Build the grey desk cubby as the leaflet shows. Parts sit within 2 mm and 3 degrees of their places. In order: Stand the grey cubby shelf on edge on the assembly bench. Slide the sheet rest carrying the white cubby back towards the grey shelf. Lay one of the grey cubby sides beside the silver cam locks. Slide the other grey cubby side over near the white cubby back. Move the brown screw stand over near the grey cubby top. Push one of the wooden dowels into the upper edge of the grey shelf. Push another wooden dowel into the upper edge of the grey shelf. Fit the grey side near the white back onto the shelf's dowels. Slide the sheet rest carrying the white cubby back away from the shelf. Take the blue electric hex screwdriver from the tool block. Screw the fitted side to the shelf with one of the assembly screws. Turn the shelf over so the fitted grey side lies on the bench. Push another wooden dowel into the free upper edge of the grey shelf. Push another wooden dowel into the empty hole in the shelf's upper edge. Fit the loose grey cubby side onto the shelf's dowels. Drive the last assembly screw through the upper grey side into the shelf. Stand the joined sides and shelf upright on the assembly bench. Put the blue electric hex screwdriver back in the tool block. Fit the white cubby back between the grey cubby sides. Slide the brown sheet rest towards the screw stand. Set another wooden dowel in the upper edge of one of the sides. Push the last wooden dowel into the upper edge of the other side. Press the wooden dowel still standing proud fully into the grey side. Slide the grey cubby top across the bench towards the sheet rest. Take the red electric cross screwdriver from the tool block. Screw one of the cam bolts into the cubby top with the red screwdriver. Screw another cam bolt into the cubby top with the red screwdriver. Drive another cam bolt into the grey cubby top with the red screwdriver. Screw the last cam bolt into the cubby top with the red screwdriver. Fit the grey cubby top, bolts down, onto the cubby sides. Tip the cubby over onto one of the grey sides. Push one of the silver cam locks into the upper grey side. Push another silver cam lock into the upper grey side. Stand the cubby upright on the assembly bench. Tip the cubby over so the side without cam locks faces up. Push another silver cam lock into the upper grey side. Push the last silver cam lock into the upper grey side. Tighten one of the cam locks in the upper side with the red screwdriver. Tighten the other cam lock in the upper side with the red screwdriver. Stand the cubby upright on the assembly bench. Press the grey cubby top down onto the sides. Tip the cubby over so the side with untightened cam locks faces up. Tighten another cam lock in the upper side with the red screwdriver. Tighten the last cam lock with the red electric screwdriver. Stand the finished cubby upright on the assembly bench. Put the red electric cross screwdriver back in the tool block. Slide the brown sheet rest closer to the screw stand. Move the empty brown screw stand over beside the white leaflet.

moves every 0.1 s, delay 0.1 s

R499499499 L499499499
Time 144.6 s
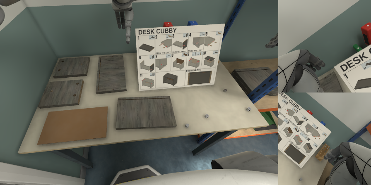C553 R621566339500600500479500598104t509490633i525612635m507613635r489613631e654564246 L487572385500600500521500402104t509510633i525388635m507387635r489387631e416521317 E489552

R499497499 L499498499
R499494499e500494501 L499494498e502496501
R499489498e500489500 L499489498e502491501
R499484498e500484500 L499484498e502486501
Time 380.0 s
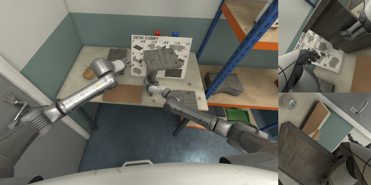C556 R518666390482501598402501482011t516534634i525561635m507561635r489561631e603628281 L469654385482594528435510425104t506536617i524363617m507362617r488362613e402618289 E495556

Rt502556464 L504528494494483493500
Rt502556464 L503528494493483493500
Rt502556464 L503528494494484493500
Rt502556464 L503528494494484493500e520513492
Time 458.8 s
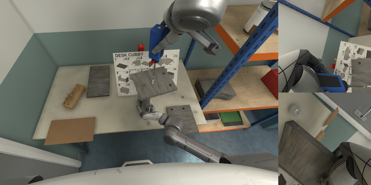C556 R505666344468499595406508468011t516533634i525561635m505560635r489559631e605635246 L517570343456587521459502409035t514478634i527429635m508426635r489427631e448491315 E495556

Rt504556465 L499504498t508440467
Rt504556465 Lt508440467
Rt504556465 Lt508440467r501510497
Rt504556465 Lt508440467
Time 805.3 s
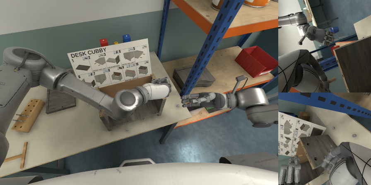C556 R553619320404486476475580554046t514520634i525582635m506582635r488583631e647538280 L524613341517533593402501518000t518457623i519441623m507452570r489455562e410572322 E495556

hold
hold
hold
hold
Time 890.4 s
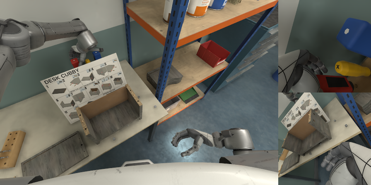C556 R545654278421530447463545581046t514520634i525582635m506582635r488583631e653571256 L402646401459586471558500419058t513486634i525412635m506412635r489411631e409556325 E495556

L499518499
L500516499
L499513498
L499511498
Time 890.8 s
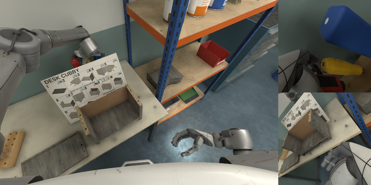C556 R545654278421530447463545581046t514520634i525582635m506582635r488583631e653571256 L402654401459586471558500419058t513486634i525412635m506412635r489411631e412562325 E495556

L499510498
L499505499
hold
hold
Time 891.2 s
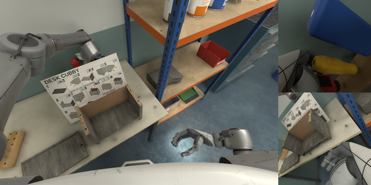C556 R545654278421530447463545581046t514520634i525582635m506582635r488583631e653571256 L402658401459586471558500419058t513486634i525412635m506412635r489411631e414566325 E495556

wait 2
Lt500499500i500502500m500502500r500502500
Lt501495500i500505500m500505500r500505500
Li500505500m500505500
Lt501496500i500505500m500505500r500505500
Lt501496500i500505500m500505500r500505500
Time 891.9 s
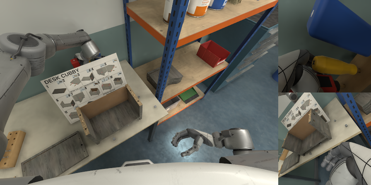C556 R545654278421529447463545581046t514520634i525582635m506582635r488583631e653571256 L402658401459587471558500419049t513482634i525417635m506417635r489416631e414566325 E495556

Lt501496500i500505500m500505500r500505500
Lt501496500i500505500m500505500r500505500
Lt501495500i500505500m500505500r500505500
Lt500501500i500505500m500502500r500505500
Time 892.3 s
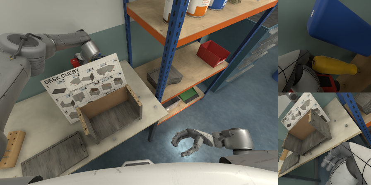C556 R545654278421530447463545581046t514520634i525582635m506582635r488583631e653571256 L402658401459587471558500419040t514479634i525423635m506422636r489422631e414566325 E495556

Lt500498500i500501500r500501500
Lt502475494i499512497m500507498r500504499
Lt506452481i498524492m500514495r500507498
Lt509440467i497534485m500519492r500510497
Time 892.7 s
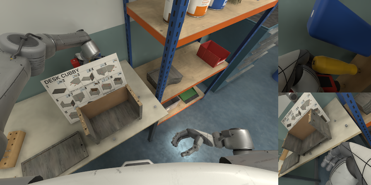C556 R545654278421530447463545581046t514520634i525582635m506582635r488583631e653571256 L402658401459587471558500419037t514478634i525425635m506424636r489423632e414566325 E495556

Lt509442468
Lt509442468i497536485m499521492
Lt508442468i499537484
Lt508442468
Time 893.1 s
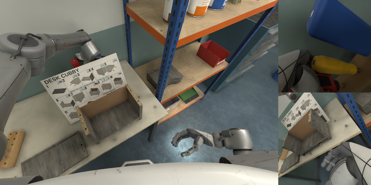C556 R545654278420529447463545581046t514520634i525582635m506582635r488583631e653571256 L402658401459587471558500419035t514476634i524425635m506424635r489424631e414566325 E495556

Lt508442468i496535485
Lt509441467
L500497499t509441467
L500487498t509441467
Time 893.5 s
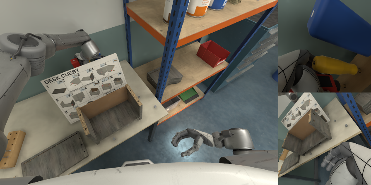C556 R545654278421530447463545581046t514520634i525582635m506582635r488583631e653571256 L402658401459586471558500419035t514476634i528426635m506424635r489423631e414566325 E495556

L499473499t509441467i493534485
L499463499500500499500t509441467
L500461498t509441467
L500459498t509441467
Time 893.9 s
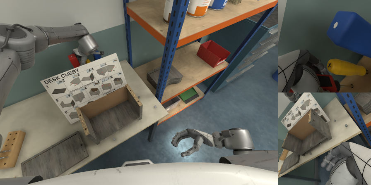C556 R545654278421529447462545581046t514520634i525582635m506582635r488583631e653571256 L402648401459587471558500419035t514476634i525426635m506424635r489424631e410559324 E495556

L499458499t509441467
L500453499t509441467
L500447499t509441467
L501443499t509441467
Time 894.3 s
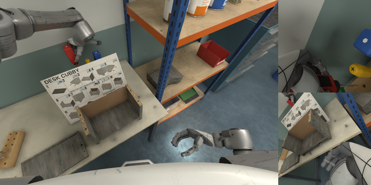C556 R545654278421529447463545581046t514520634i525582635m506582635r488583631e653571256 L402630401459587471558500419035t514476634i525426635m506424635r489424631e405547323 E495556

L501442498t509441467
L505443498499501500500t509441467
L510444498499502500500t509441467
L522449498499505500500t509441467
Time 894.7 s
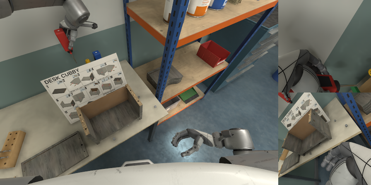C556 R545654278421529447462545581046t514520634i525582635m506582635r488583631e653571256 L404607401459587472557500418035t514476634i525426635m506424635r489424631e402533321 E495556

L533456499500508500500t509441467
L543465498500510500500t509441467
L549473498499511500500t508441467
L552478498499512500500t508441467
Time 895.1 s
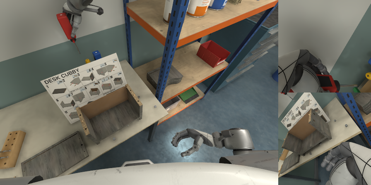C556 R545654278421529447462545581046t514520634i525582635m506582635r488583631e653571256 L418591401456587477547500412035t514476634i525426635m506424635r489424631e404522320 E495556

L552480498499512500500t508441467
L549482497499511500500t508441467
L545483497499510500500t508441467
L537486497500509500500t508441467
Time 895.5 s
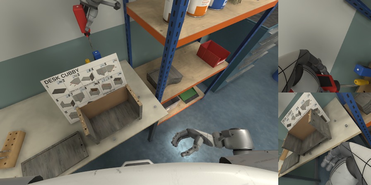C556 R545654278421529447462545581046t514520634i525582635m506582635r488583631e652571256 L439584401452586483532499405035t514476634i525426635m506424635r489424631e413517322 E495556

L529488498500508500500t508441467
L515493498t508441467
L505496499t508441467
Lt508441467
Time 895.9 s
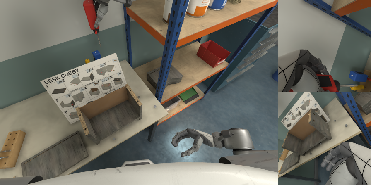C556 R545654278420529447462545581046t514520634i525582635m506582635r488583631e652571256 L449580401451586487523498403035t514476634i525426635m506424635r489424631e419514323 E495556

Lt508441467
Lt508441467
Lt508441467
L499498497t508441467m500520492
Lt508441467
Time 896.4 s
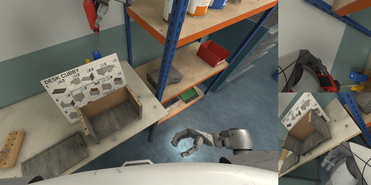C556 R545654278421529447463545581046t514520634i525582635m506582635r488583631e652571256 L449580401451586487524498403035t514476634i525426635m506424635r489424631e419514323 E495556

Lt508441467
Lt508441467
Lt508441467
L499498498t508441467
Rt500498500i500503500 Lt508441467
Rt497485501i501519498m500511499r500504500 Lt508441467
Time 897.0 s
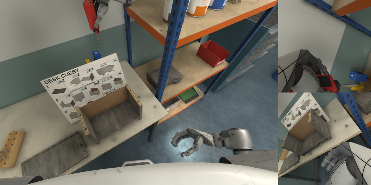C556 R545654278421529447463545581046t514520634i525582635m506582635r488583631e652571256 L449580401451586487524498403035t514476634i525426635m506424635r489424631e419514323 E495556

Rt494463496i500541490m500526496r500520498 Lt508441467
Rt493451487i500549482m500550485r501541490 Lt508441467
Rt495457481i499540479m500546481r501549481 Lt508441467
Ri500522485r500540479 Lt508441467r500509498
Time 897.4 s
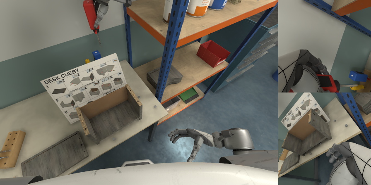C556 R545654278421530447463545581104t507478628i525628623m506620627r489613627e652571256 L449580401451586487524498403035t514476634i525426635m506424635r489424631e419514323 E495556

Ri500509493m500515489 Lt508441467
Rt500497496m500506495 Lt508441467
Lt508441467
Rm500501499 Lt508441467
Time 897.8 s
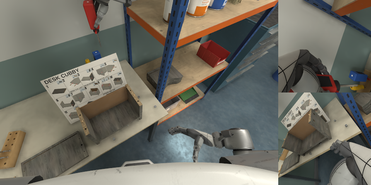C556 R545654278421530447463545581104t506461615i525642612m507642613r488643609e652571256 L449580401451586487524498403035t514476634i525426635m506424635r489424631e419514323 E495556

Lt508441467 B499500502
Lt508441467 B497502509
Lt508441467 B495504521
Lt508441467 B492506533
Lt508441467 B488507543
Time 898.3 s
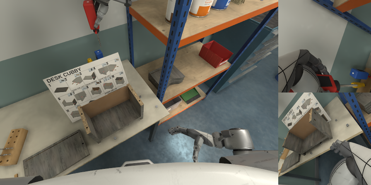C556 R544654278420529447462545581104t506461615i525642612m507643612r488643609e651571255 L449580401451586487524498403035t514476634i525426635m506424635r489424631e418514322 E495556

Lt508441467 B485509552
L499497497t507441467 B483511561
Lt507441467 B481512569
Lt507441467 B479513575
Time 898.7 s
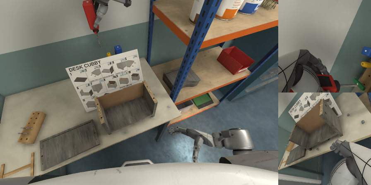C556 R545654278420529447462545581104t506461615i525642612m507643612r488643609e652571255 L449580401451586487524498403035t514476634i525426635m506424635r489424631e418514322 E495556

Lt507441467 B478513580
Lt507441467 B478514582
Lt507441467 B477514584
Lt507441467 B477514583
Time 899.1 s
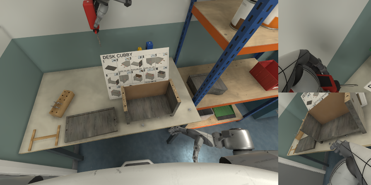C556 R545654278421529447462545581104t506461615i525642612m507643612r488643609e652571255 L449580401451586487524498403035t514476634i525426635m506424635r489424631e419514322 E495556

Lt507441467 B477513582
Lt507441467 B478513578
Lt507441467 B480512572
Lt507441467 B482511566
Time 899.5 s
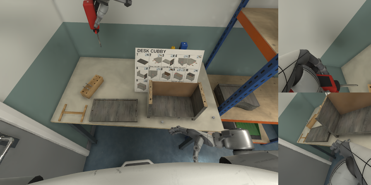C556 R545654278421530447462545581104t506461615i525642612m507643612r488643609e653571256 L449580401451586487524498403035t514476634i525426635m506424635r489424631e419514323 E495556

Lt507441467 B484510559
Lt507441467 B486509550
Lt507441467 B489507539
Lt507441467 B492505529
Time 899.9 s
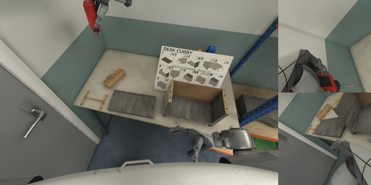C556 R545654278421530447463545581104t506461615i525642612m507643612r488643609e653571256 L450580401451586487524498403035t514476634i525426635m506424635r489424631e420514323 E495556

Lt507441467 B496503518
Lt507441467
Lt507441467
Lt507441467
